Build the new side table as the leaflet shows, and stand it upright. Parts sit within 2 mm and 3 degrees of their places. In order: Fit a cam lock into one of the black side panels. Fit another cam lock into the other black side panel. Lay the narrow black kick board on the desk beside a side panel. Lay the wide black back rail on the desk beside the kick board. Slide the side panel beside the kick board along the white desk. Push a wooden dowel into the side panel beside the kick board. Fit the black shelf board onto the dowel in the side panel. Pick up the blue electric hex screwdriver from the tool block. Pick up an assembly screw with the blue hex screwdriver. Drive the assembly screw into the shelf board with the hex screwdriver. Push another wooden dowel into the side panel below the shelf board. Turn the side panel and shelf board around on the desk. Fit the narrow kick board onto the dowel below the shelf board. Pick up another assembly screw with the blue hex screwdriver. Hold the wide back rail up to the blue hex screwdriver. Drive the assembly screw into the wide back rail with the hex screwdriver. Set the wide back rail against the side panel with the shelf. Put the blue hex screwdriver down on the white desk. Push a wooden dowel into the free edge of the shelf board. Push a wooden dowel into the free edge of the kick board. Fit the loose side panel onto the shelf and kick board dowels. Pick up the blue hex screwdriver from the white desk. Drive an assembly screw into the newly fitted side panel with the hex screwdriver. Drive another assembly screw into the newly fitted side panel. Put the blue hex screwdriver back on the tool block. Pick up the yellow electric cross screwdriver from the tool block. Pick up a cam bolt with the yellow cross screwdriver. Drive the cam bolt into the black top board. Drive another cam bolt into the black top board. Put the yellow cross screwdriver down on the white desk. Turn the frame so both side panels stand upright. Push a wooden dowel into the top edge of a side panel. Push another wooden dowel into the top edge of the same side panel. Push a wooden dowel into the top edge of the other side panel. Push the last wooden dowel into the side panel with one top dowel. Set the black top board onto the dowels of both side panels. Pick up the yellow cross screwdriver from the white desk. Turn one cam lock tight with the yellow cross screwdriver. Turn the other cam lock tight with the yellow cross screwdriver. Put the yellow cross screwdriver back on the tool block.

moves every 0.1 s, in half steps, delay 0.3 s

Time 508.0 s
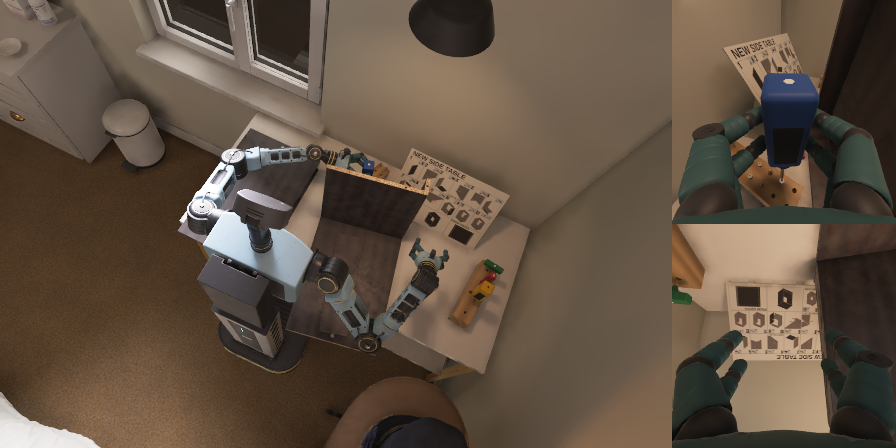C566 R613861379531564570409500541086t518449631i519551631m481551631r481448631e560884309 L562876467595524482482498402034t518527631i519477629m481476629r481527632e435861460

L498498501
L497496500
L498496501
hold
L501496502
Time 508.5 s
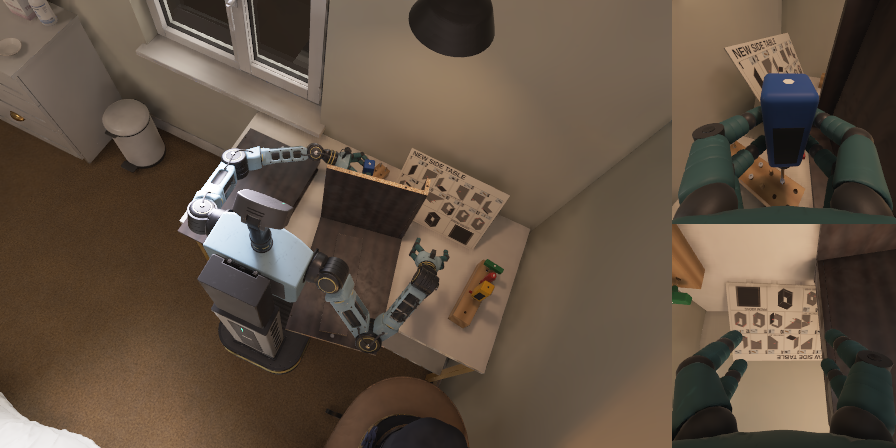C566 R614861380531564570409500541086t518449631i519551631m481551631r481448631e560884309 L562876468595525481481497402034t518527631i519477629m481476629r481527632e436861460

hold
L500498500
L499500498
L499502498
L499504498
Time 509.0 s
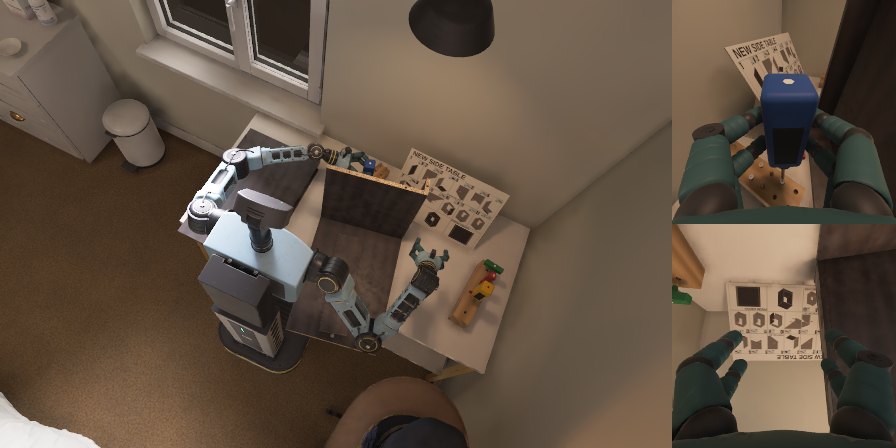C566 R614861380531564570409500541086t518449631i519551631m481551631r481448631e560884309 L563875468595525481481497402034t518527631i519477629m481476629r481527632e436860460

L497504500
hold
L497504500
L500502500
L502502499
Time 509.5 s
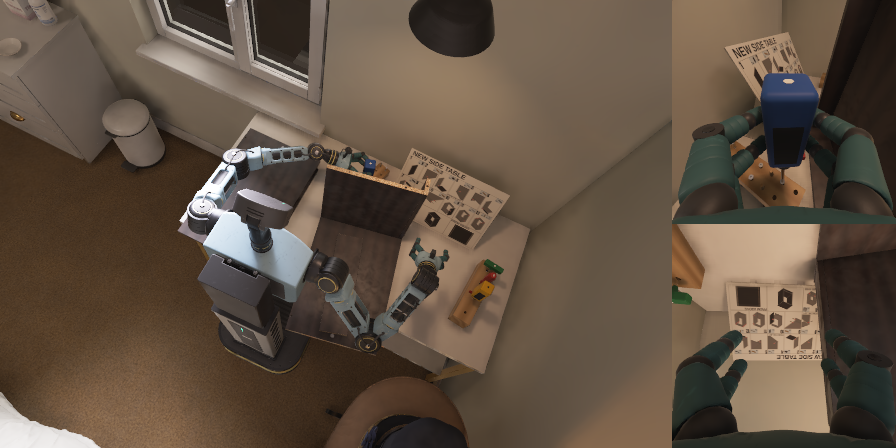C566 R613861379531564570409500541086t518449631i519551631m481551631r481448631e560884309 L563876468595525481481497402034t518527631i519477629m481476629r481527632e436861460

hold
hold
hold
hold
hold
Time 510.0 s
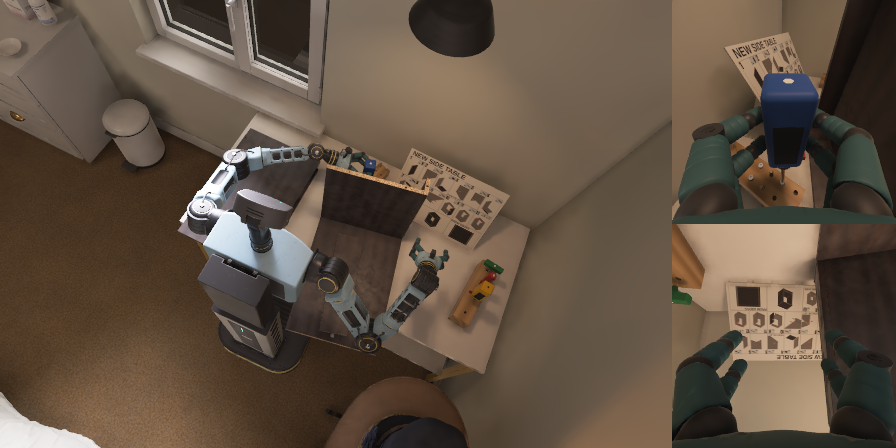C566 R614861380531564570409500541086t518449631i519551631m481551631r481448631e560884309 L563876468595525481482497402034t518527631i519477629m481476629r481527632e437861460

L497494500
L497484500
L497476500
L499468498
L497464497
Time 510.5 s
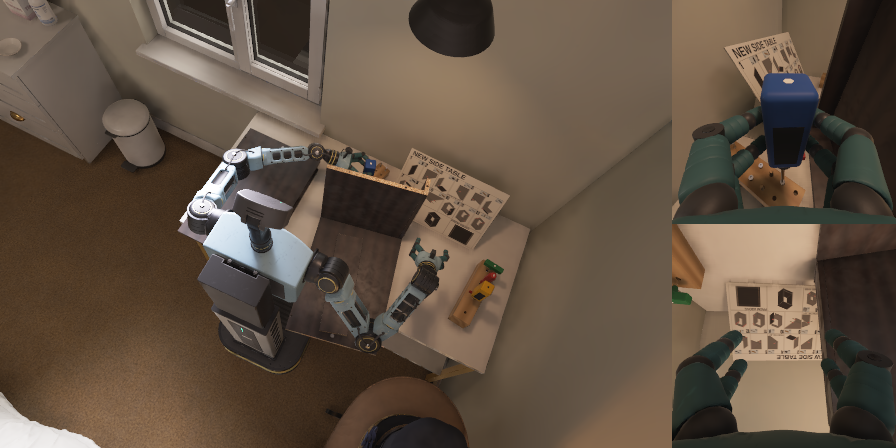C566 R614861379531564570409500541086t518449631i519551631m481551631r481448631e560884309 L563876468595525481482497402034t518527631i519477629m481476629r481527632e437860460

L497458497
L497452497
L496444495
L498444494500500500500
L496446495
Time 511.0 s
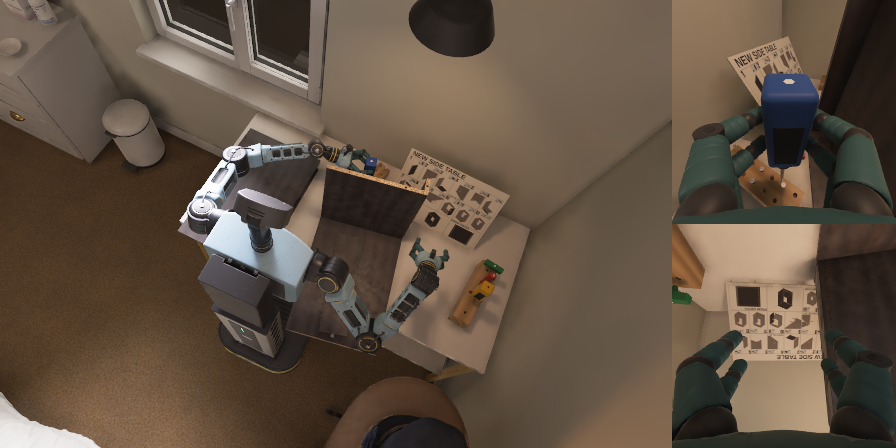C566 R614861380531564570409500541086t518449631i519551631m481551631r481448631e560884309 L563870468595525482482498402034t518527631i519477629m481476629r481527632e436857461

L497462497
hold
hold
hold
hold
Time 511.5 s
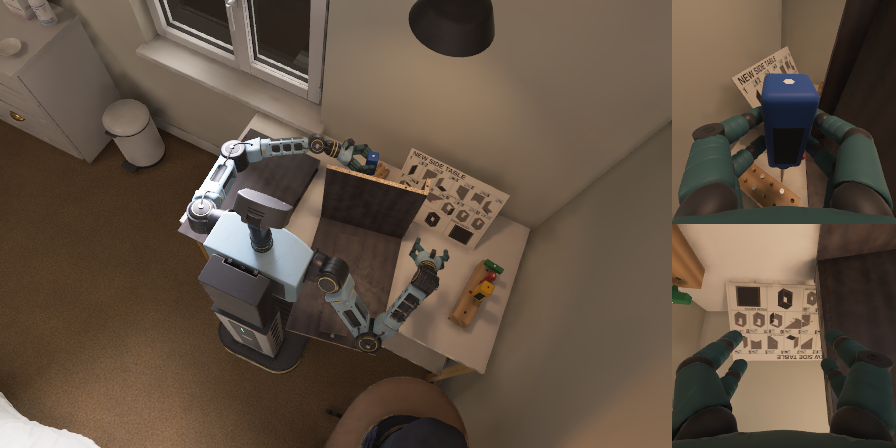C566 R614861380531564570409500541086t518449631i519551631m481551631r481448631e560884309 L564860468595526482482498402034t518527631i519477629m481476629r481527632e436850462

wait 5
L496512498498500501500
L496530498
L496546498
L497550500498500501500
L497546500
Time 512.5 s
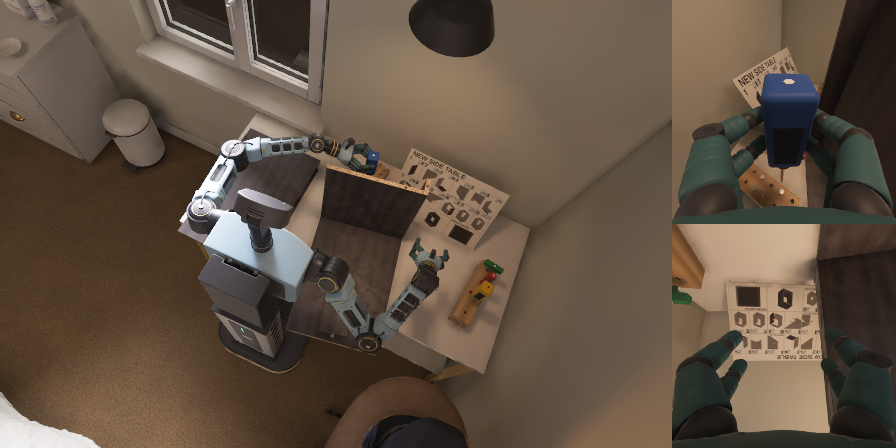C566 R614861380531564570409500541086t518449631i519551631m481551631r481448631e560884309 L564861468595526481482497402034t518527631i519477629m481476629r481527632e436850462

L497538500500500503500
L496528498
L497520497
L497514497
L497512497
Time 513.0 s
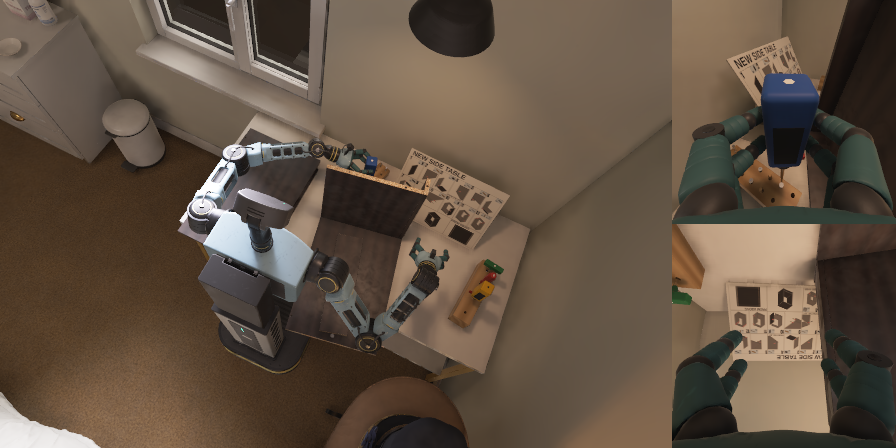C566 R614861380531564570409500541086t518449631i519551631m481551631r481448631e560884309 L564870468594527481482496402034t518527631i519477629m481476629r481527632e437856461

hold
hold
hold
hold
hold
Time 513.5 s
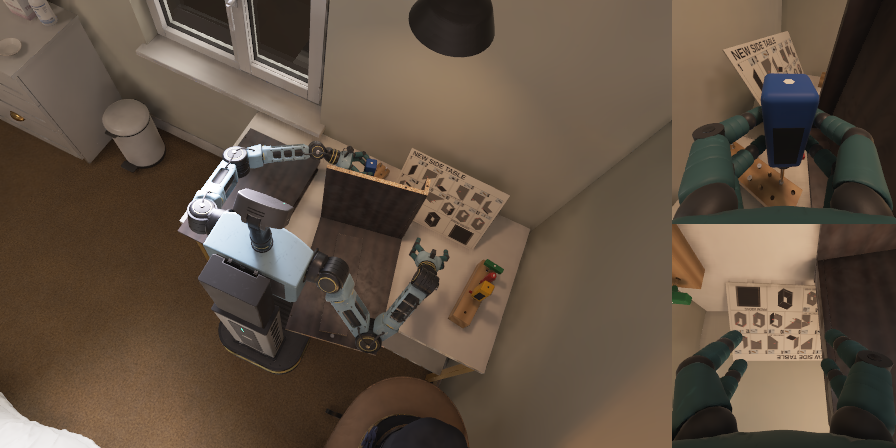C566 R614861380531564570409500541086t518449631i519551631m481551631r481448631e560884309 L564874468594527481482496402034t518527631i519477629m481476629r481527632e437858460

hold
hold
hold
hold
L497498500
L497500500
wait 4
L496500498
L497502500
hold
L497502500
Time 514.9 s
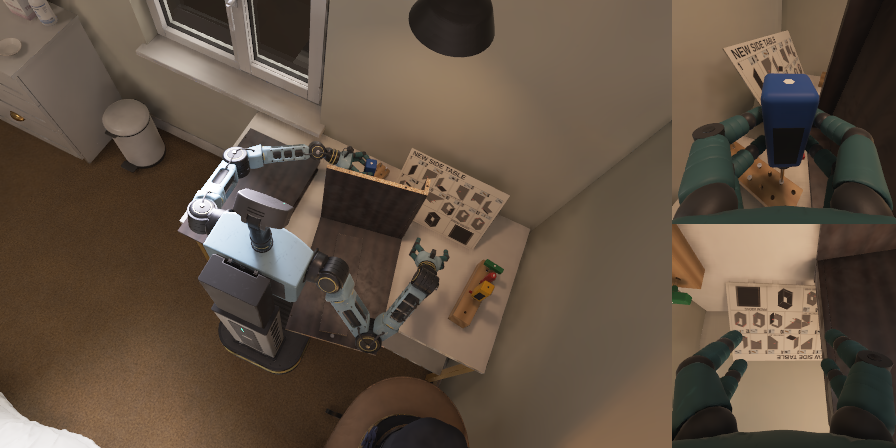C566 R614861380531564570409500541086t518449631i519551631m481551631r481448631e560884309 L564874468594527481482496402034t518527631i519477629m481476629r481527632e437858460

hold
L496502498
hold
L496500498
L496502498
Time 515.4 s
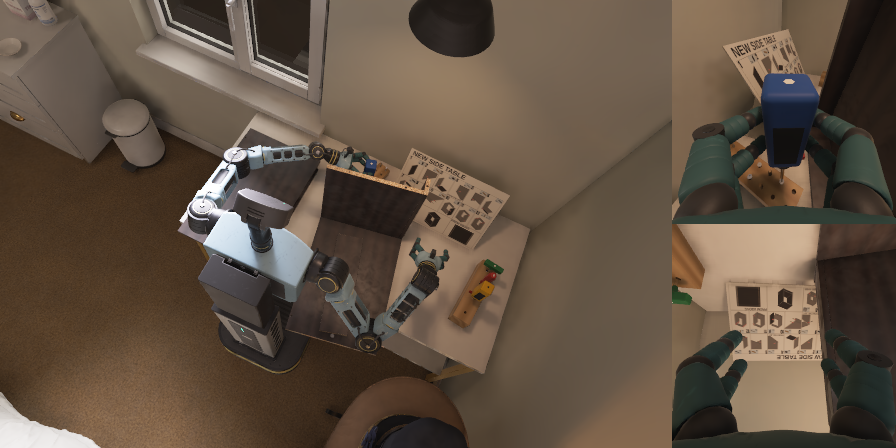C566 R614861380531564570409500541086t518449631i519551631m481551631r481448631e560884309 L564875468594527481482496402034t518527631i519477629m481476629r481527632e437859460

hold
hold
L497502500
hold
L499502498
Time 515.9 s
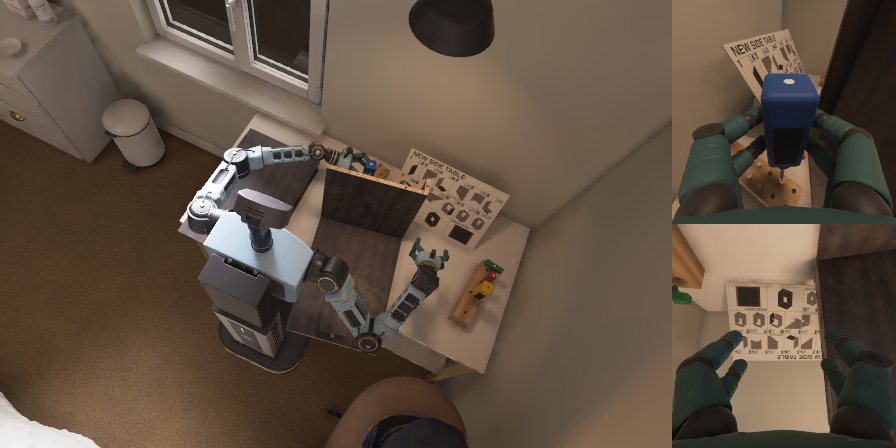C566 R614861380531564570409500541086t518449631i519551631m481551631r481448631e560884309 L563876468594527481482496402034t518527631i519477629m481476629r481527632e437859460

hold
hold
hold
hold
hold
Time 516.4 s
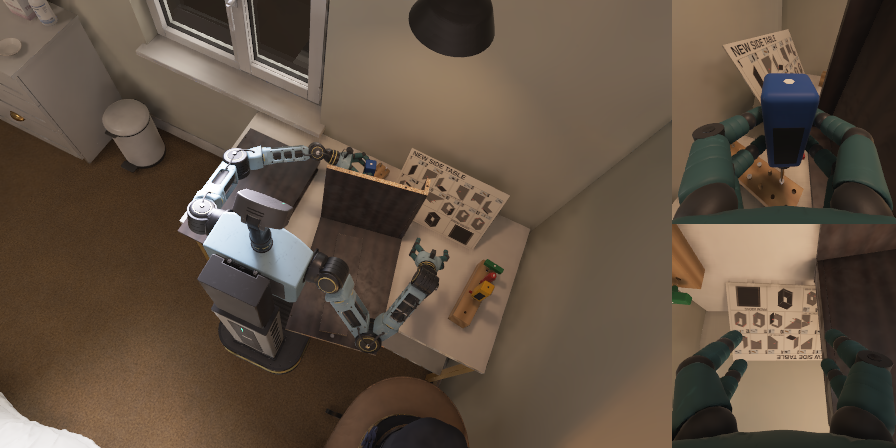C566 R614861379531564570409500541086t518449631i519551631m481551631r481448631e560884309 L564876468594527481482496402034t518527631i519477629m481476629r481527632e437860460

hold
hold
hold
hold
hold
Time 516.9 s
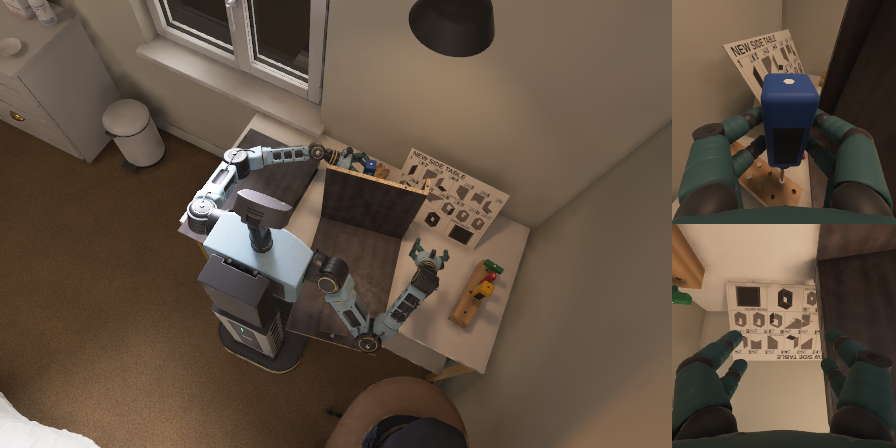C566 R614861380531564570409500541086t518449631i519551631m481551631r481448631e560884309 L564876468594527481482496402034t518527631i519477629m481476629r481527632e437860460

hold
hold
hold
hold
hold
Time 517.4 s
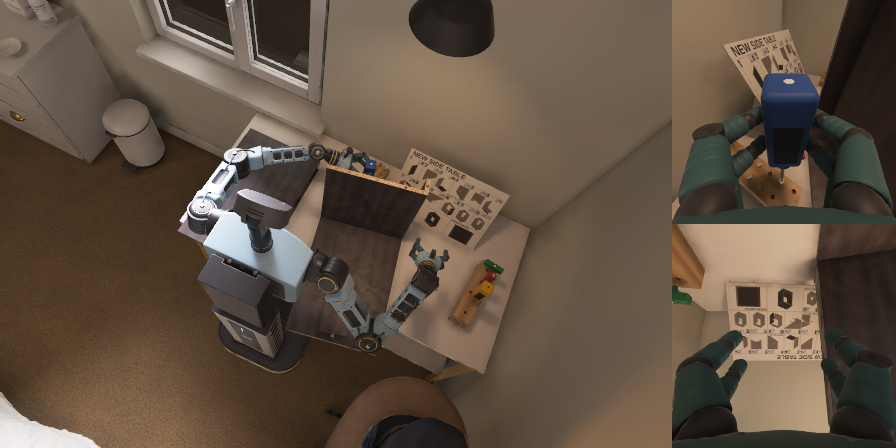C566 R614861380531564570409500541086t518449631i519551631m481551631r481448631e560884309 L564876468594527481482496402034t518527631i519477629m481476629r481527632e437860460

hold
hold
hold
hold
hold
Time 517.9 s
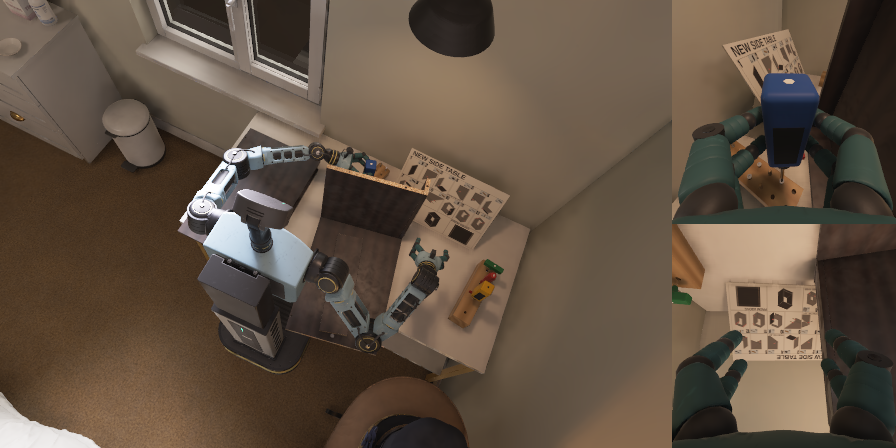C566 R614861380531564570409500541086t518449631i519551631m481551631r481448631e560884309 L564876468594527481482496402034t518527631i519477629m481476629r481527632e437860460

hold
hold
hold
hold
hold
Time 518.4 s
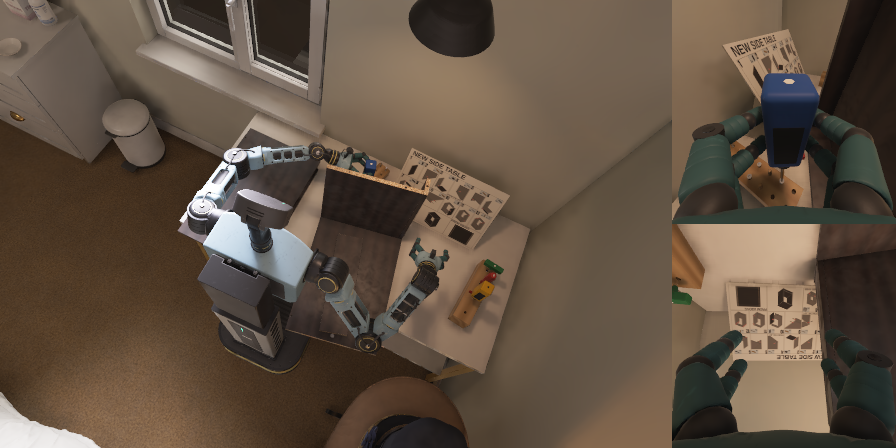C566 R614861379531564570409500541086t518449631i519551631m481551631r481448631e560884309 L564876468594527481482496402034t518527631i519477629m481476629r481527632e437860460

hold
hold
hold
hold
hold
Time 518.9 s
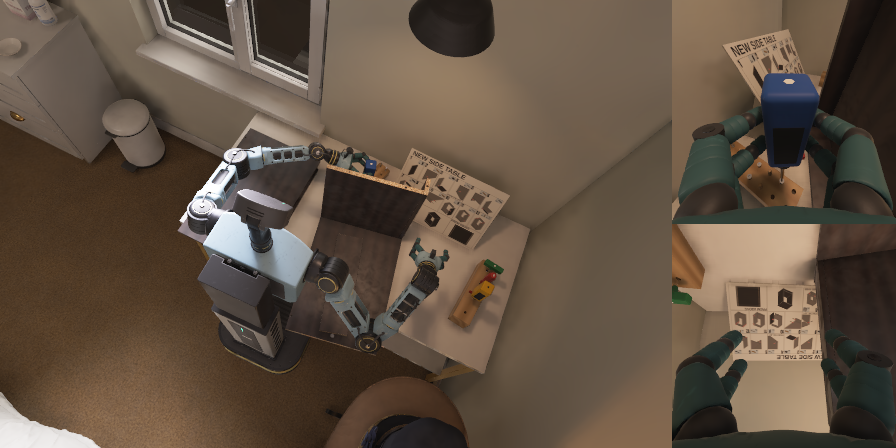C566 R614861380531564570409500541086t518449631i519551631m481551631r481448631e560884309 L564876468594527481482496402034t518527631i519477629m481476629r481527632e437860460

hold
L497494500
L497486500
L497478500
L496468498
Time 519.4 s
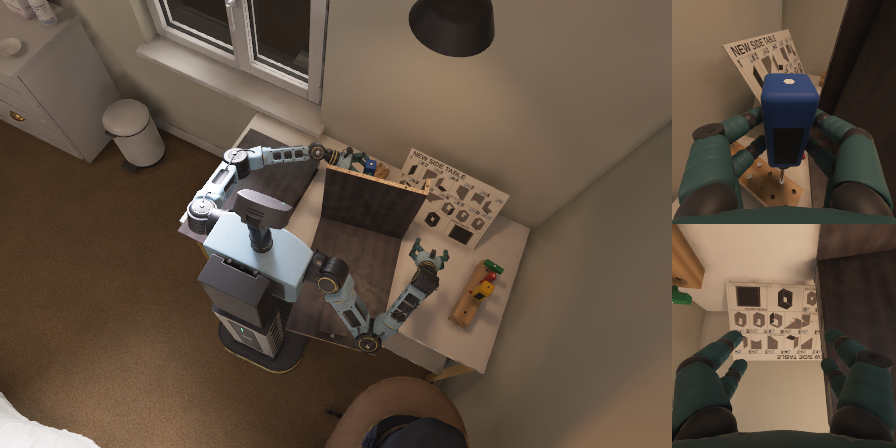C566 R614861379531564570409500541086t518449631i519551631m481551631r481448631e560884309 L564876468594527481482496402034t518527631i519477629m481476629r481527632e437860460

L495462497
L496458498
L497450497
L499446498
L497442497
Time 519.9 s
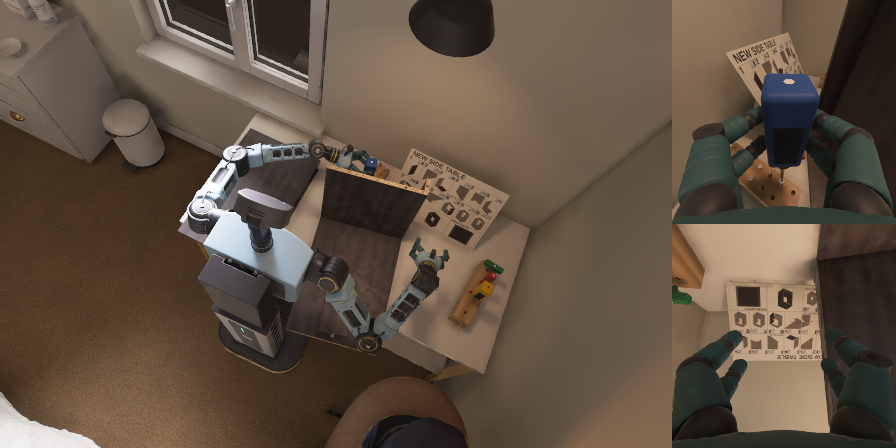C566 R614861380531564570409500541086t518449631i519551631m481551631r481448631e560884309 L563871468594527481482496402034t518527631i519477629m481476629r481527632e437857461

L496448498
L496462498
hold
hold
hold
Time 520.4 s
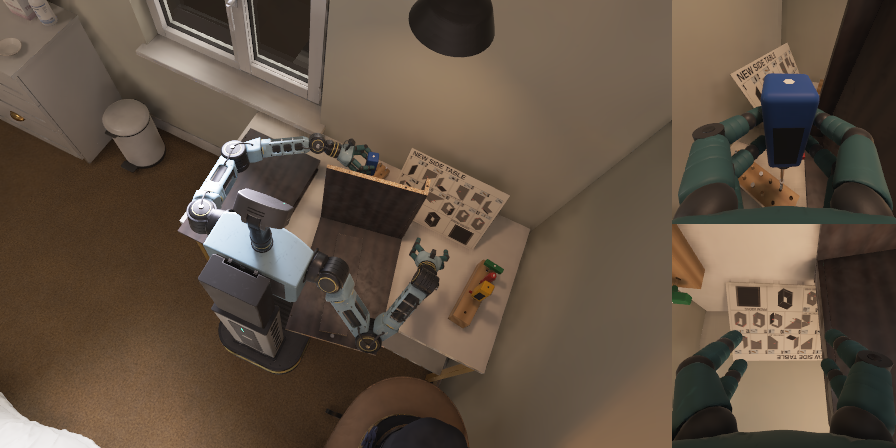C566 R614861380531564570409500541086t518449631i519551631m481551631r481448631e560884309 L564861468594527481482496402034t518527631i519477629m481476629r481527632e437851462

hold
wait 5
L479482500502502499500
L456468500502504499500
L429448502500508500500
L410434502499512498500
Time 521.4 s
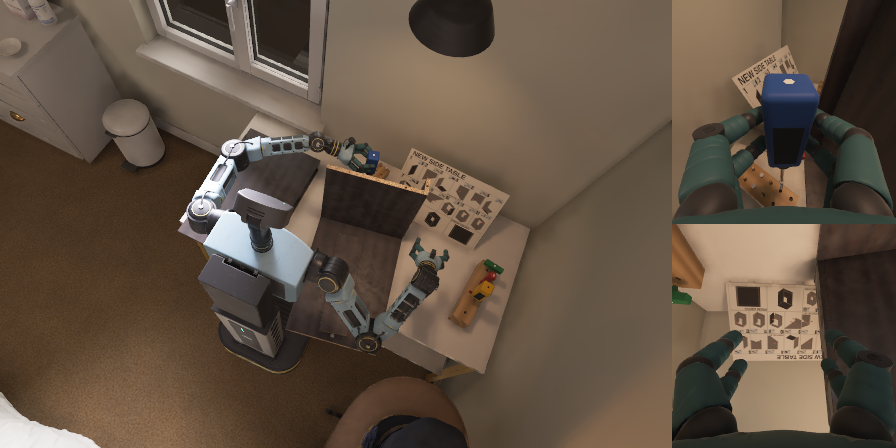C566 R614861380531564570409500541086t518449631i519551631m481551631r481448631e560884309 L564860468594527481482496402034t518527631i519477629m481476629r481527632e437850462

L396424504499514498500
L390418503499516498500
L386416504500516500500e419476506
L385416503500516500500e423476502
L385414503502516499500e425476498
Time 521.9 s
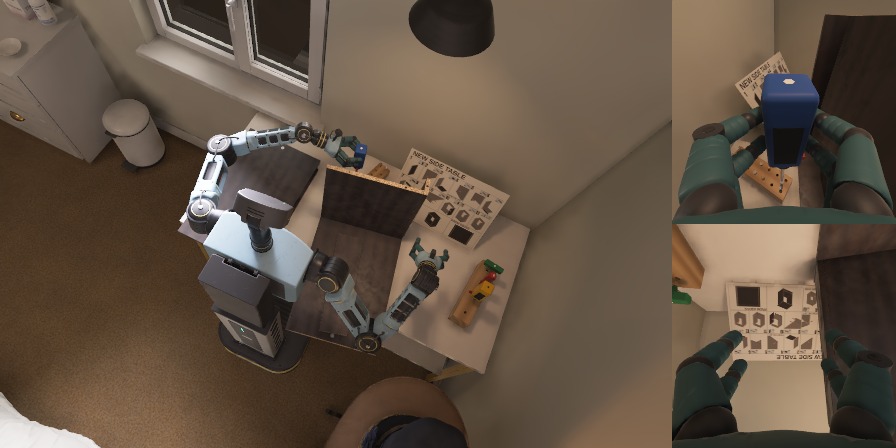C566 R614861380531564570409500541086t518449631i519551631m481551631r481448631e560884309 L548849469593527476476496403034t518527631i519477629m481476629r481527632e425847465

L385414503502516499500e430480494
L385414503502516499500e435480491
L386416504500516500500e441482489
L390420503500516500500e448482488
L399424504499516498500e456484488
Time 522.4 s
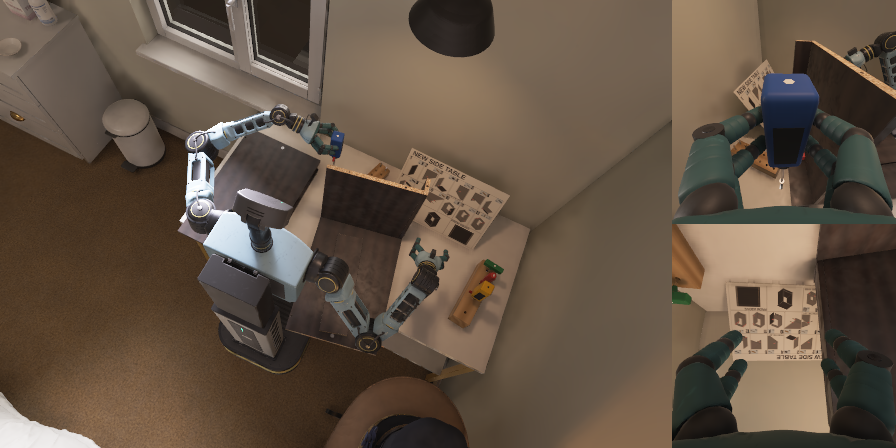C566 R614861380531564570409500541086t518449631i519551631m481551631r481448631e560884309 L526832469590527467466497406034t518527631i519477629m481476629r481527632e408843465

L413436502499514498500
L433450501
L457468499500506500500
L477482498
hold
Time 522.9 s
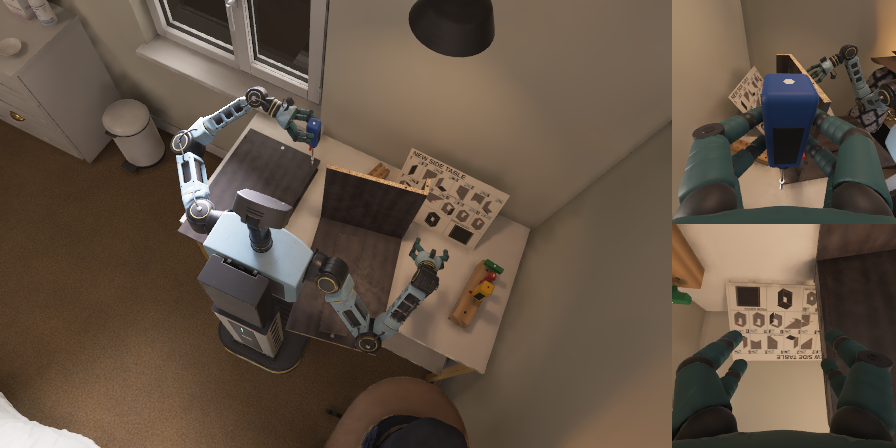C566 R613861380531564570409500541086t518449631i519551631m481551631r481448631e560885309 L505818470587526458457497410034t518527631i519477629m481476629r481527632e397839463

hold
hold
hold
B495502498
B485506494
B473511490
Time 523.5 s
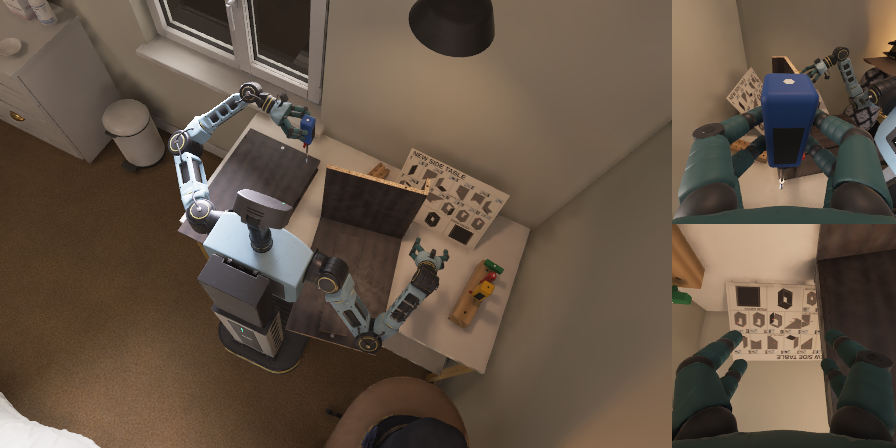C566 R614861380531564570409500541086t518449631i519551631m481551631r481448631e560885309 L501815470586526457456497410034t518527631i519477629m481476629r481527632e395838462

B463516486
B454520483
B447523480
B441525478
B438527476
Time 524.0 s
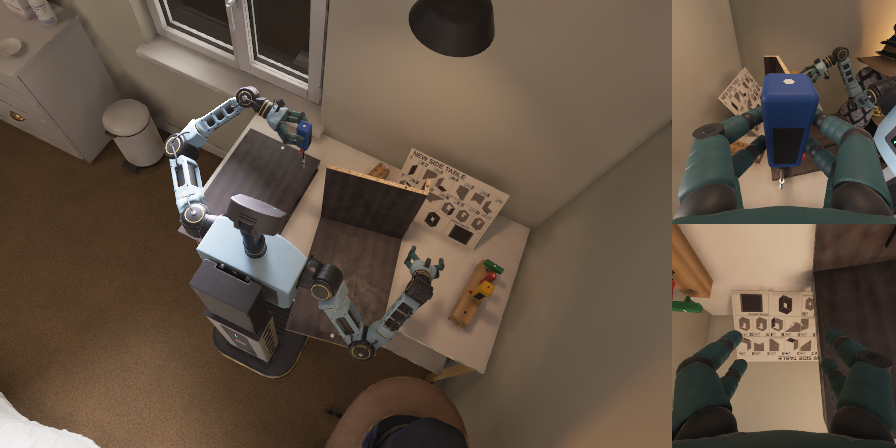C566 R607861369533564569410500543086t518449631i519551631m481551631r481448631e551885299 L497815462585527454453497412034t518527631i519477629m481476629r481527632e390838457

B436528475
B437528476
B439527477
B444524479
B450521481
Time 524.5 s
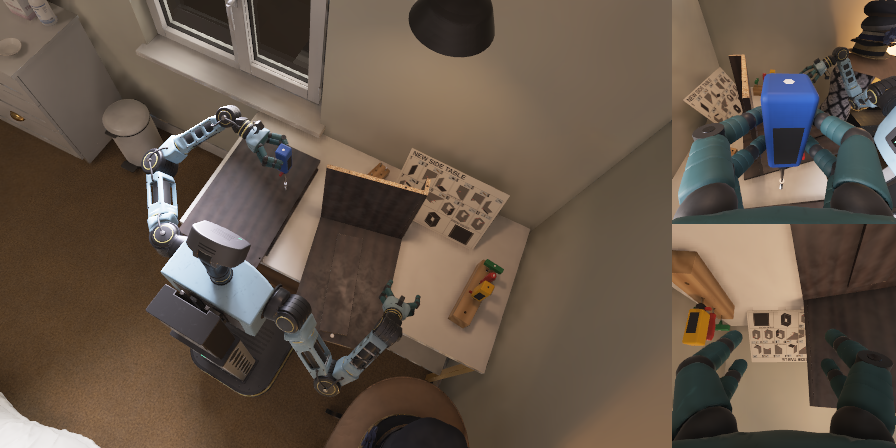C566 R583861336538564566414500550086t518449631i519551631m481551631r481448631e522885271 L481815438581526448447497416034t518527631i519477629m481476629r481527632e374838441

B458518484
B467514487
B478509492
B490504496
hold
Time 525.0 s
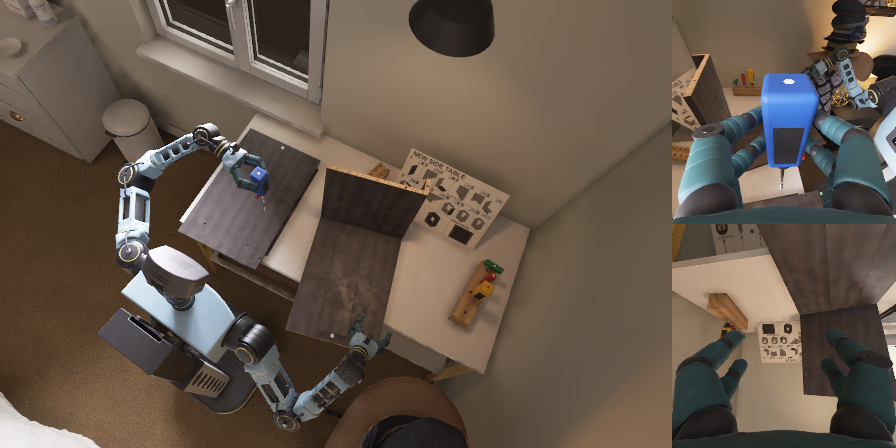C566 R558861307543564563417500556086t518449631i519551631m481551631r481448631e494885247 L464815416577526442441497420034t518527631i519477629m481476629r481527632e358838427

hold
hold
hold
hold
hold
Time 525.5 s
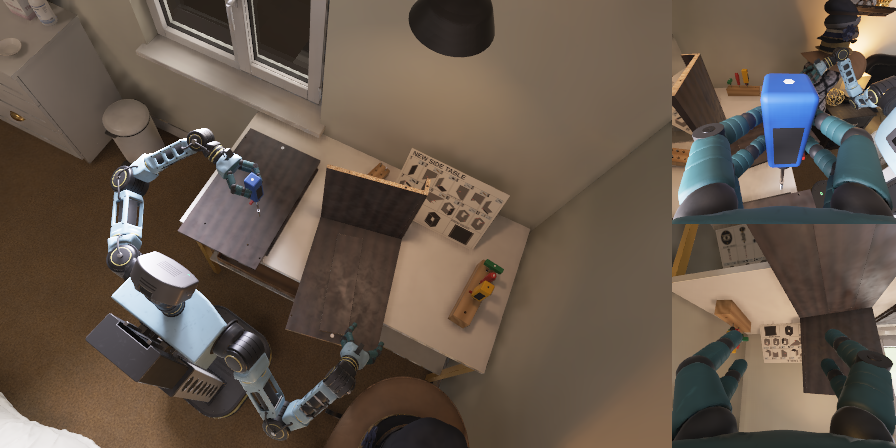C566 R553861302544564562418500558086t518449631i519551631m481551631r481448631e487885242 L461815413576526441439497420034t518527631i519477629m481476629r481527632e355838425

hold
hold
hold
hold
hold
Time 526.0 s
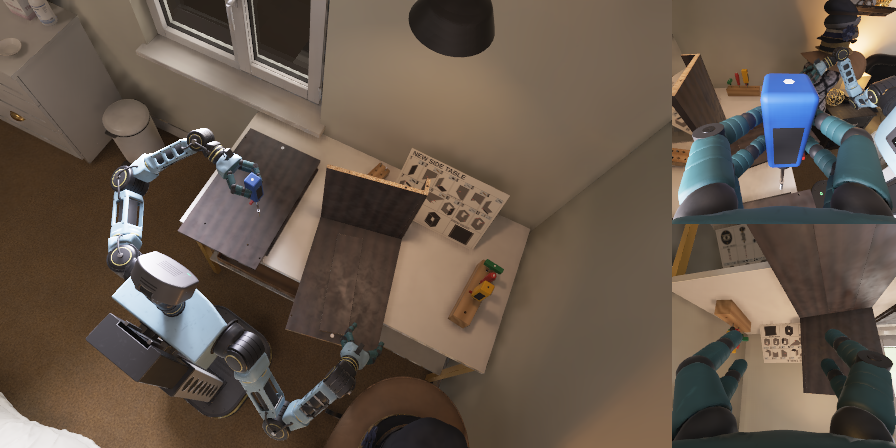C566 R553861302544564563418500558086t518449631i519551631m481551631r481448631e487885242 L460815412576526441439497420034t518527631i519477629m481476629r481527632e355838425

Rt500497501i500504501m500503501r500497501
Rt500491501i500509501m500509501r500492501
Rt500488500i500513500m500513500r500488500
Rt500489499i500511499m500511499r500489499
hold
hold
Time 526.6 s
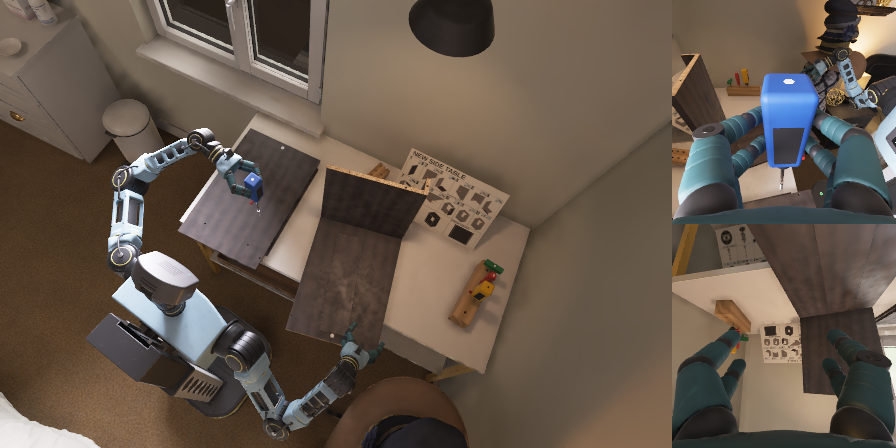C566 R553861302544564563418500558094t518445632i519555632m481555632r481445632e487885242 L460815412576526441439497420034t518527631i519477629m481476629r481527632e355838425

hold
Rm500501500
R494504505502498499500t500510500i500491500m500490500r500510500 L505498493
R486516517504490499500t500513500i500488500m500488500r500513500 L522498479
R473530533508482501500t500512500i500489500m500488500r500512500 L546500461
R461546551513472503500t500512500i500490500m500489500r500512500 L571500441
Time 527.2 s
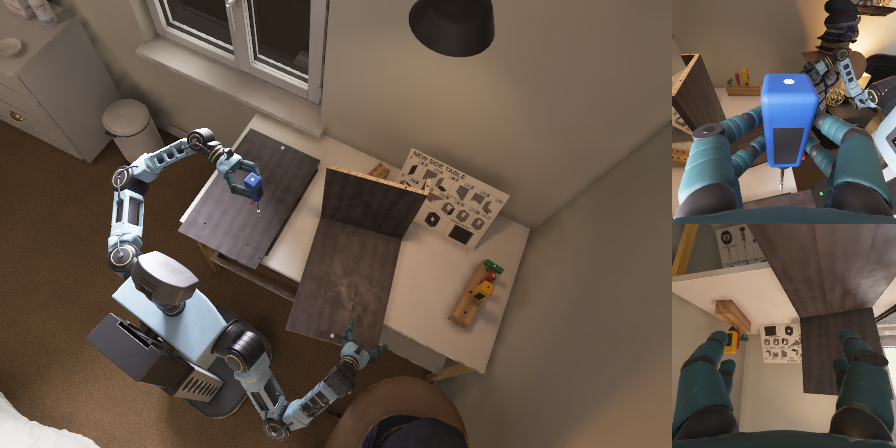C566 R553861302544564563418500558112t518434631i519565631m481565631r481435631e487885242 L460815412576526441439497420034t518527631i519477629m481476629r481527632e355838425

R453554565515464503500t500512500i500489500m500489500r500512500 L587500430
R446556576518458500500t500512500i500489500m500489500r500512500 L595500423500500500500
R442554580520456502500t500512500i500490500m500489500r500512500 L589500425e576478494
R439548583521456500500t500512500i500489500m500489500r500512500 L575500437500500500500
R437542584520456502500t500512500i500489500m500489500r500512500 L554498452
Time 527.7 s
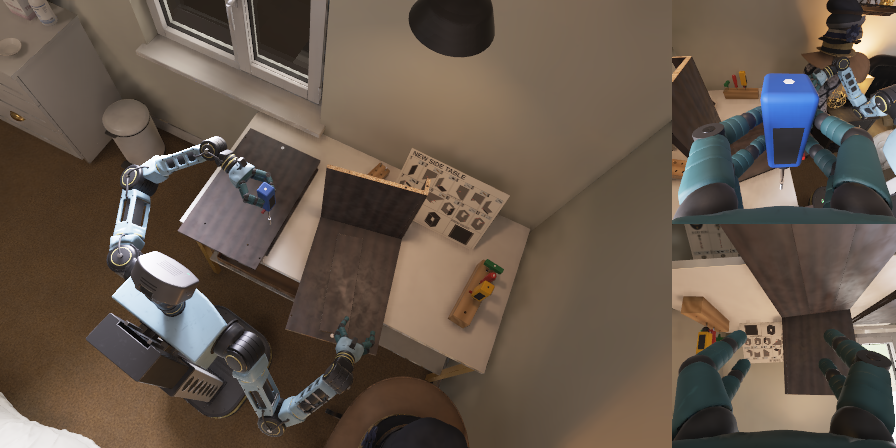C566 R547869311533560573410496544076t518455631i519548632m481547631r481454631e483889245 L473815403576527441439497421034t518527631i519477629m481476629r481527632e363837425

R437534584521456500500t500512500i500489500m500488500r500512500 L529498473
R439526585520454502500t500512500i500488500m500488500r500512500
R439520585520454502500t500505500i500487500m500487500r500511500
R440512584520454502500t500505500i500489500m500494500r500506500
R440506584520456502500m500494500r500504500
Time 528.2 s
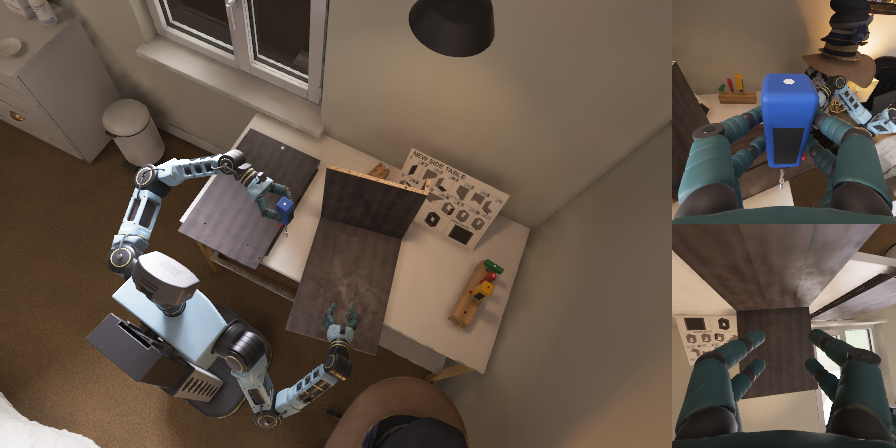C566 R535878329508549587401491514042t518474631i519532632m481531632r481471631e477896250 L486816393576527440439496421034t518527631i519477629m481476629r481527632e375834424

R440498584521456500500t500507498i500491497m500491497r500509497
R440492584520456502500t500501500i500498500m500497500r500502500
R440484584520456502500
R441478586520454502500i500502501m500502501
R441470586521454500500i500501500
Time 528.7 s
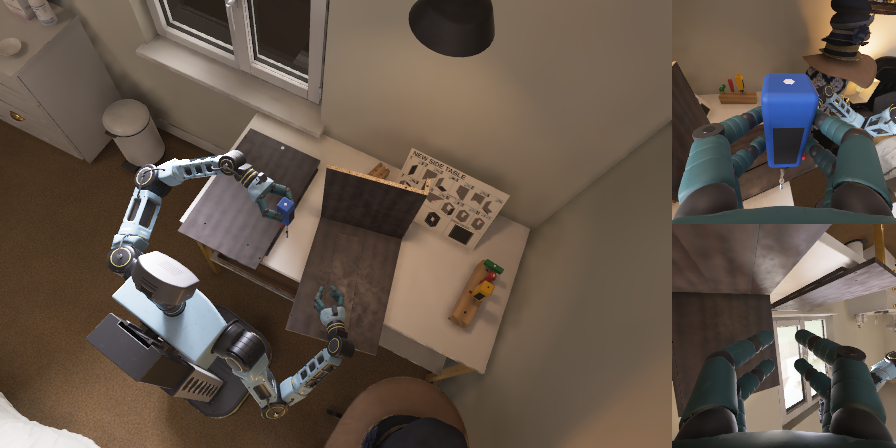C566 R522880346479536591402490481019t518483630i519518631m481518630r481483630e480899256 L486816393576527441439497421034t518527631i519477629m481476629r481527632e375834424

R441462586521456500500r500499500
R441456586521458500500
R443450582518460500500
R447452573516464500500
R453460563513470500500
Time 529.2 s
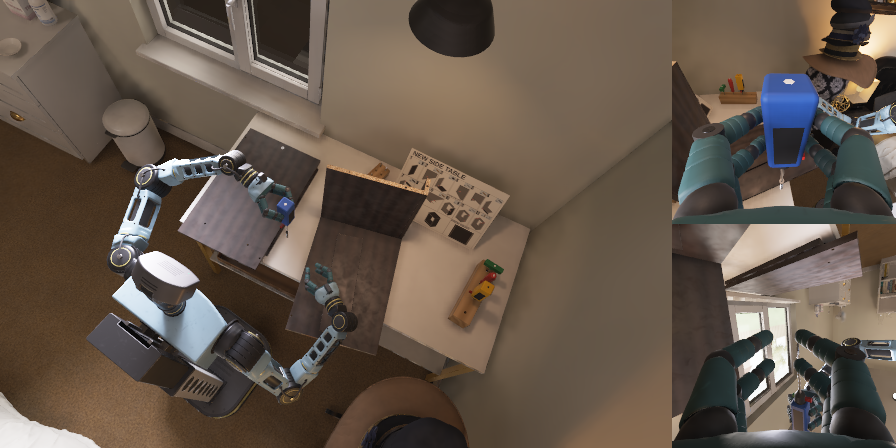C566 R510875364450523584414494450022t518481631i519519631m481519631r481481631e490900268 L486816393576527441439497421034t518527631i519477629m481476629r481527632e375834424

R458472553510480499500
R461486543
R466496534503496500500
R475500521
hold
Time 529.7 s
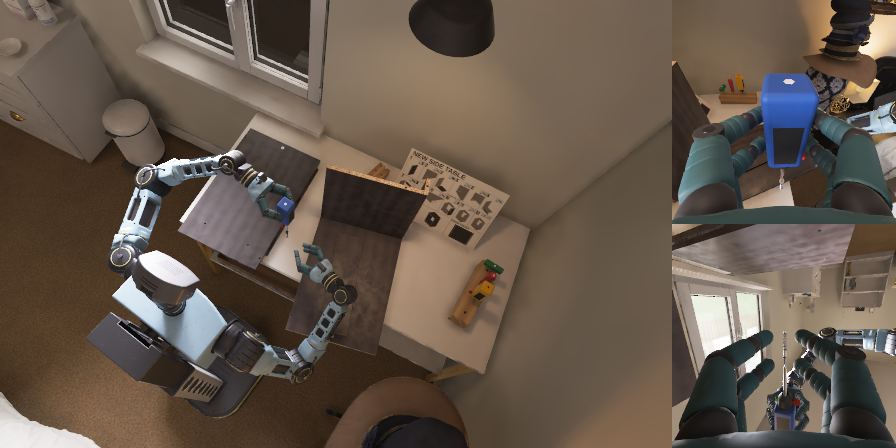C566 R500867378433515572427500432022t518481631i519519631m481519631r481481631e499898284 L486816393576527441439497421034t518527631i519477629m481476629r481527632e375834424

hold
hold
hold
hold
hold
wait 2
